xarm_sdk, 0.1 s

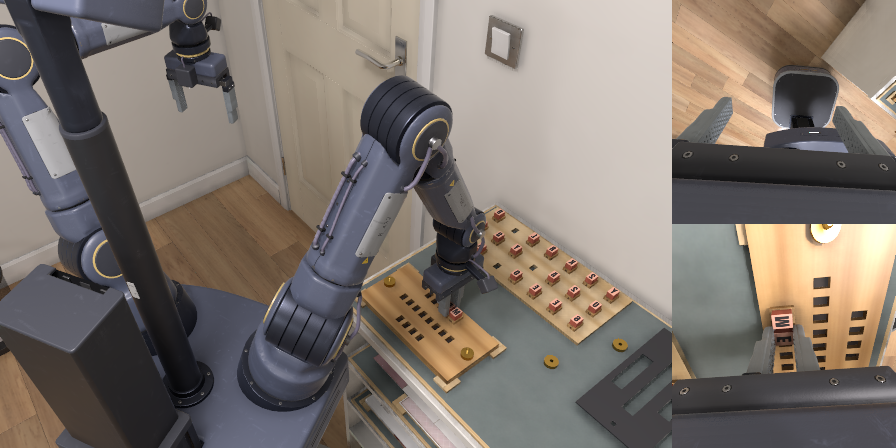R 332 -356 50, 0 0 -100, -87 50 0, 19. L 405 186 332, 0 0 -100, 0 -100 0, 110. Base. Camera -423 -508 984, 65 33 -68, 41 -91 -5
right.set_servo_cartesian([331.6, -355.6, 49.5, -180.0, 0.0, -120.0])
right.set_gripper_position(146)
left.set_servo_cartesian([405.1, 185.9, 332.1, -180.0, 0.1, 0.0])
left.set_gripper_position(850)
base.move(0.0, 0.0, 0.0)

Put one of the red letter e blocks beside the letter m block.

right.set_servo_cartesian([330.9, -355.7, 48.3, -180.0, 0.0, -120.0])
right.set_gripper_position(254)
left.set_servo_cartesian([405.2, 186.1, 332.0, -180.0, 0.1, 0.0])
